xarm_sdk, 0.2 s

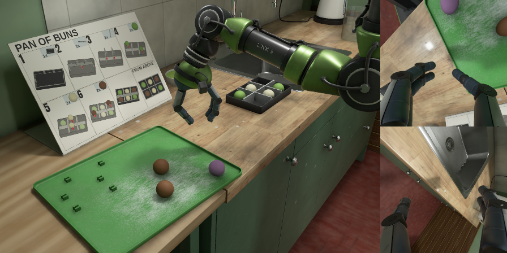R 508 -299 128, 63 -11 -77, 76 -13 64, 126, tips 0 -75 146, 12 74 147, -12 74 147. L 373 411 91, -3 -15 -99, 22 96 -16, 32, tips 0 25 145, 12 -24 146, -12 -24 147. Base. Camera -366 783 540, 78 -37 -50, -43 -90 -1
right.set_servo_cartesian([507.7, -299.0, 128.2, 140.1, 0.0, 80.0])
right.set_gripper_position(850)
right.move_thumb(0.0, -74.9, 145.6)
right.move_index(11.5, 73.7, 146.7)
right.move_middle(-11.5, 73.7, 146.7)
left.set_servo_cartesian([372.5, 410.6, 90.6, -170.9, 0.3, 166.9])
left.set_gripper_position(218)
left.move_thumb(0.0, 25.4, 145.3)
left.move_index(11.5, -23.7, 146.2)
left.move_middle(-11.5, -24.4, 146.6)
base.move(0.0, 0.0, 0.0)

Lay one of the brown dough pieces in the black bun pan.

right.set_servo_cartesian([507.6, -299.2, 128.2, 140.1, 0.1, 80.0])
right.move_index(11.5, 73.6, 146.8)
right.move_middle(-11.5, 73.6, 146.8)
left.set_servo_cartesian([343.7, 471.9, 90.0, -171.5, -0.2, 168.4])
left.set_gripper_position(222)
left.move_thumb(0.0, 25.5, 145.7)
left.move_index(11.5, -23.8, 146.1)
left.move_middle(-11.5, -24.5, 146.6)
base.move(0.0, 0.1, 0.0)
